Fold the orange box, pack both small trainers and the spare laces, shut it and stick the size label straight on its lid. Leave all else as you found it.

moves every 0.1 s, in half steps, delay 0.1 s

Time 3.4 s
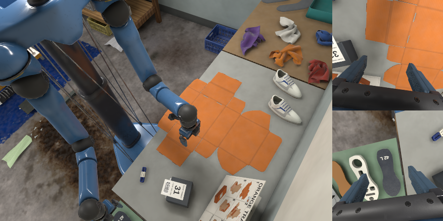C558 R397764274500600500563500577094e368722346 L493750358500600500563500577094e450717421

hold
B500503500
B500510500
B501521500
B501531501
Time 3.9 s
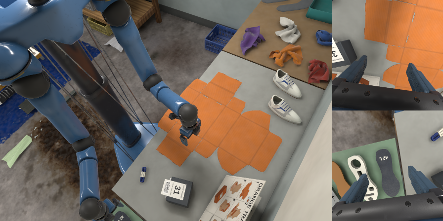C558 R399765276500600500563499577094e371722350 L495750361500600501563499577094e453717424

B501540501
B502547501
L504500506 B502553501
B502558501
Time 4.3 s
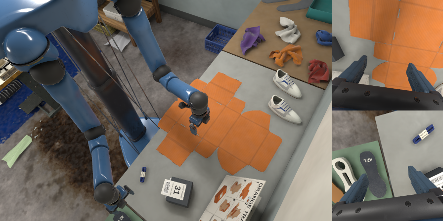C558 R412764290500600500563500578094e381722360 L507750375500600500563500578094e462717435

B502560500
B502560500
B502558501
B502556501
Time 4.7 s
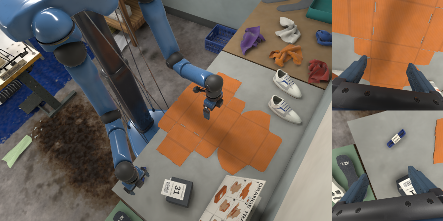C558 R430764310500600500563500578094e398722380 L525750395500600500563500578094e479717455

B502551501
B502545501
B501537501
B501527500
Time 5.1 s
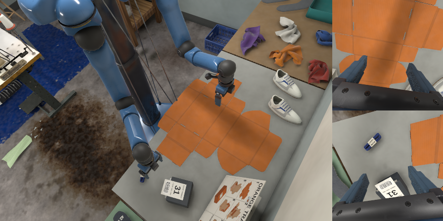C558 R446764328500600500563500578094e416722400 L541750414500600500563500578094e497717475

B500517500
B500508500
hold
hold
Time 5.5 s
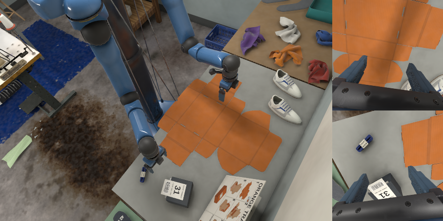C558 R449764332500600500563500578094e419722404 L544750417500600500563500578094e500717479

hold
hold
hold
hold
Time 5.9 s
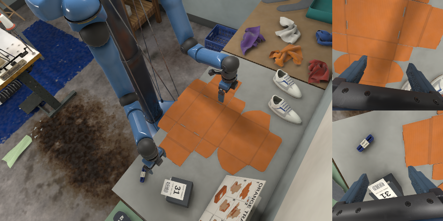C558 R449764331500600500563500578094e419722404 L543750417500600500563500578094e500717479

hold
hold
hold
R500504500 L500504500
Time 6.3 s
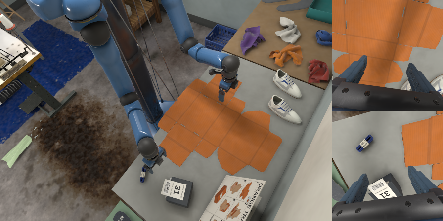C558 R449764331500600500563500578094e419722404 L543750417500600500563500578094e500717479

R500516500e500516500 L500516500e500516500
R499528502e500532500 L499530502e500532500
R499534502e500538500 L499534502e500538500
R500528500e500530500 L500526500e501530498
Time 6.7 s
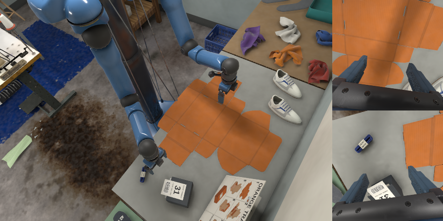C558 R449770331500600500563500578094e419728404 L543756417500600500563500578094e500722479

R501514498e501516498 L501514498e501516498
L500502500
hold
L499500502
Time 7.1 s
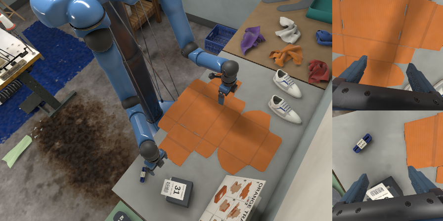C558 R449772331500600500563500578094e419730404 L543758417500600500563500578094e500724479

hold
R503502503500500500460 L502504501498500499460
R533516515500500500460 L519526512491500495460
R567530527500500500460 L538552523485500488460
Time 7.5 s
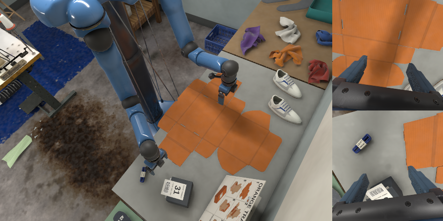C558 R452773332500600500563500578094e420730404 L545760418502600497563501578089e499725481

R582536533 L550564538488500491460
R585536534 L551566547495500496460
R585538534501500498460 L551566551502500501460
R583540534501500498460 L549564551506500502460
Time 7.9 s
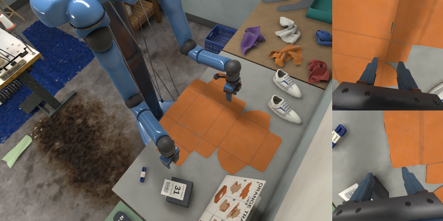C558 R470782340499600500563500578054e425729405 L556775427505600493563502578031e499728488

R583538534500500500460 L549562553507500503469
R583536534500500500460 L548560554507500505500
R583538534501500498469 L547560556507500505500
R580536532 L546558554505500504500
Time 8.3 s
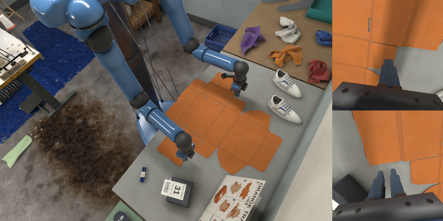C558 R489791347499600501563500578002e433727404 L567789439501600498563501578000e504727490

R552520522499500497500 L530538535504500501500
hold
R500500500
hold
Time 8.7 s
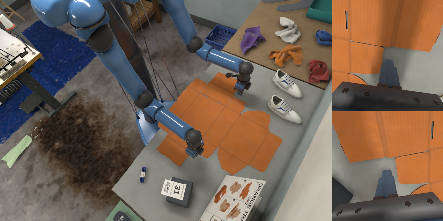C558 R496794350500600500563500578000e436726403 L571794443500600500563500578000e506726490

hold
hold
R502526505 L504528506
R505550508 L505552508
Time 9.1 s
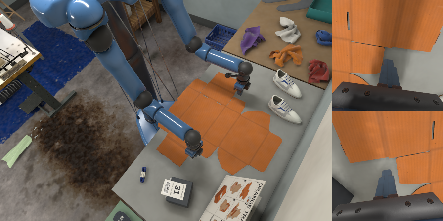C558 R496796350500600500563500578000e437726403 L571796444500600500563500578000e506726490

R507550509 L500550504
R508536507 L495536496500498500500
R508518512 L490516488
R513506518 L486506482
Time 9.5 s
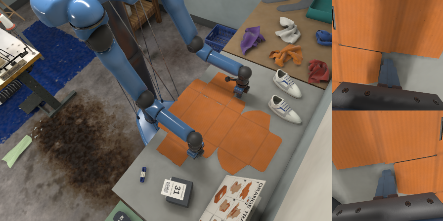C558 R497803352500600499563500578000e439725402 L570803444500600500562500578000e508725489

R511504515 L489504485
R507502505 L495502492
R507492505 L495492492
R507478505 L495478492
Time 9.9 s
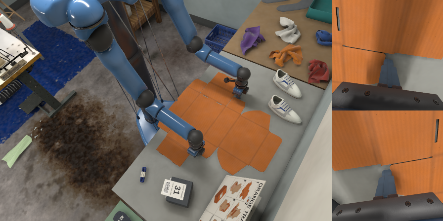C558 R498803354499600499563501578000e438725403 L569803443501600501562499578000e507725489

R509464510 L492464488
R511454515 L487454484
R520446527 L478446474
R528444538503498499500 L469444465
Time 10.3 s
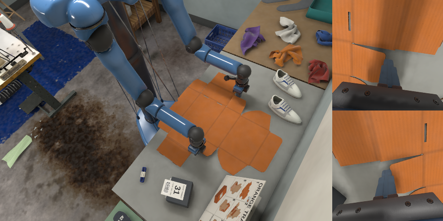C558 R500793355499600499563502578000e438726405 L568793440501600501562498579000e505726489

R538466551 L459466450
R545494557 L454494442
R552512567 L446512433
R553508558 L452508435
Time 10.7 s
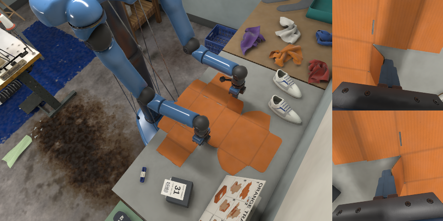C558 R508788367499600499562501578000e441726408 L558788429501600501562499578000e503726485

R546510554 L457510443
R537526548 L462526454
R531544542 L468544460
R527546530 L479548466
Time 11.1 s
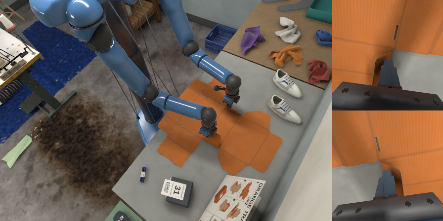C558 R517793378500600500562501578000e446724411 L550793419500600501562499578000e501724480

R516550519 L485550477
R509548510 L491550490
R502530505 L494530498
R500498500500500500500 L500498500500500500510
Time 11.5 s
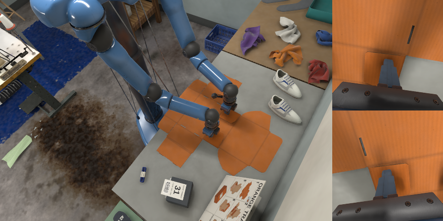C558 R520801380500600500562500578000e449722411 L548800415500600500562500578000e502723478

L500506500502500501505
L503502499500500500500
hold
R500500500
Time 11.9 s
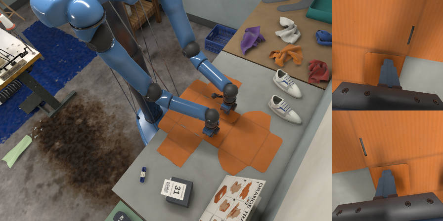C558 R520801380499600500562500578000e449723411 L548801415500600500562500578000e502723478

hold
R492478486 L509478510
R479446464 L525444524
R462436447 L539434545
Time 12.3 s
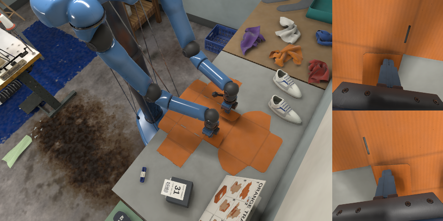C558 R518795376500600500562500578000e446724410 L551795418500600500562500578000e502724480

R445446441 L542444565
R428464460500500500500 L519464580500500500500
R412482495 L484484588
R403494519 L456496588
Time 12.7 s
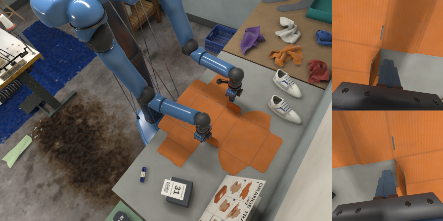C558 R506787368500600500562500578000e439726409 L556787431500600500562500578000e500727487

R400498533 L443500588
R402502538 L440502586
R404504539 L440504584
R405504537 L443504583
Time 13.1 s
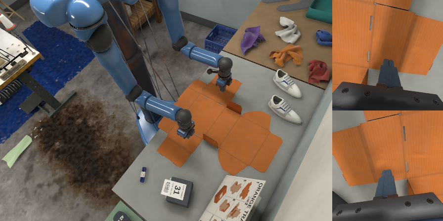C558 R484787376500600500562500578000e421732419 L543787451501600500562500578000e486732503

R406504535 L444504581
R405504537 L441504582
R407504537 L441504582
R407508537 L444508581
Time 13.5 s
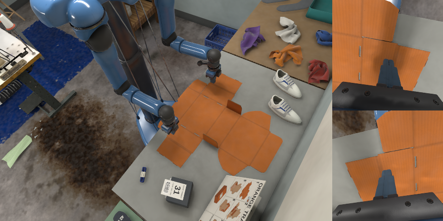C558 R461788385500600500562500578000e399732436 L529788471500600500562500578000e466732520

R409514536 L444514579
R430540527 L458540561
R463572514 L477572532
R489576507 L490576509
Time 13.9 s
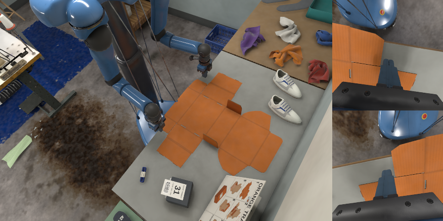C558 R446794391500600500562500578000e390729446 L520794484500600500562500578000e454729526

R502554505 L497554497
R510528508 L495528490
R511508515 L489508485
R513506518 L487506484
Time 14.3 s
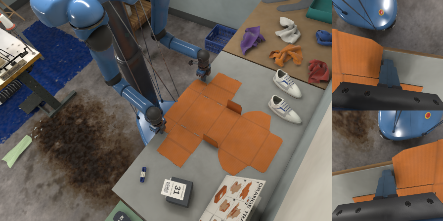C558 R446803392500600499562501578000e389729446 L519803483501600501562499578000e454729527

R508504512 L490504488
R505496504 L495496492
R504486506 L494486493
R505470508 L493470491
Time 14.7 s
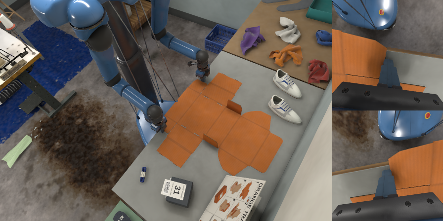C558 R447802393499600499562502578000e388729446 L518802482501600501562498578000e454729528

R508458514 L490458488
R513450522 L484450481
R521448529 L478446474
R510472512 L489472489
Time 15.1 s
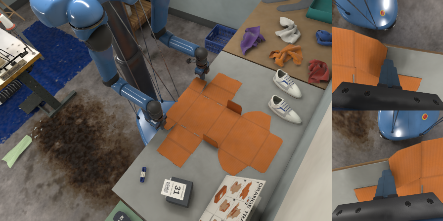C558 R449793395499600498562502578000e387729445 L516793480502600501562498578000e454728530

R486514482 L514514520
R479546471 L523546530
R487560482 L514560518
R499548497 L500548500
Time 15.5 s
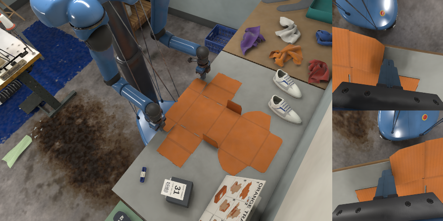C558 R446799392500600500562500578000e389729447 L519799483500600500562500578000e453729527

R507520511 L492520488
R511486515 L490488488
R510460512 L491460490
R514446518 L485444484
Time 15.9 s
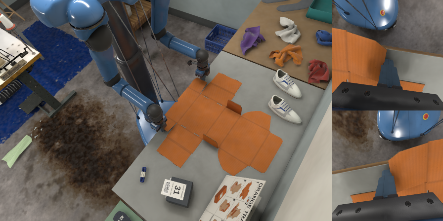C558 R448798394500600500562501578000e388729446 L517798481501600500562499578000e454728529

R522438527 L478438473
R530452539 L470454461
R537478548 L462480454
R543496555 L457494445
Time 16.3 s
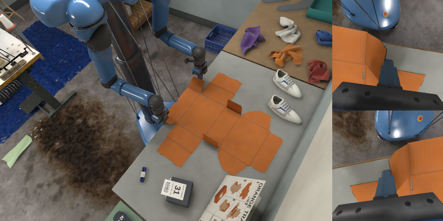C558 R453788401500600499562501578000e385729443 L512788475501600500562499578000e456728532

R546500558 L452498439
R545506556 L455506443
R541520550 L462520449
R535538543 L467536458
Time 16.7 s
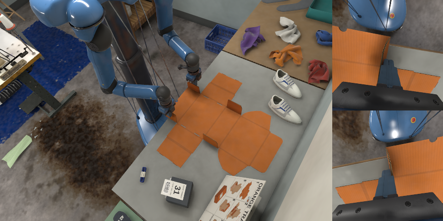C558 R464789414500600499562501578000e386730433 L501789461501600501562499578000e467730533

R528548534 L475544465
R519548522 L484548475
R510548512 L490548486
R504534506 L493534495
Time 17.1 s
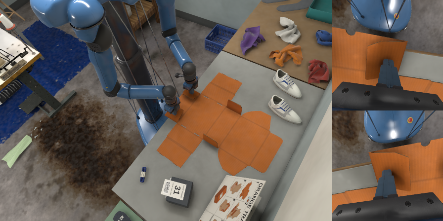C558 R468799420499600500562501578000e389731430 L497799456500600501562499578000e470731531

R501514503 L496514499
hold
hold
R489464485499500497540 L514468518499500502540
